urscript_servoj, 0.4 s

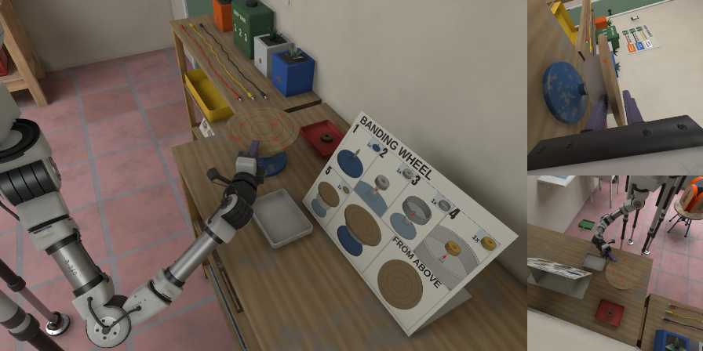R joints 65 46 -76 114 -67 45 38, 743 151 124, 30 95 1, 0 -1 100, 28. Torso joints 569. Base. Camera 680 -591 766, 8 70 -71, 99 -12 0
servoj([1.1322, 0.8046, -1.3323, 1.9861, -1.1756, 0.7781, 0.6572])
rq_move(191)
set_torso([0.569])
set_base([0.000, 0.000, 0.0000])

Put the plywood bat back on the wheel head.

servoj([1.2618, 0.7889, -1.3234, 2.0141, -1.1069, 0.8839, 0.6260])
rq_move(158)
set_base([0.000, 0.000, -0.0001])
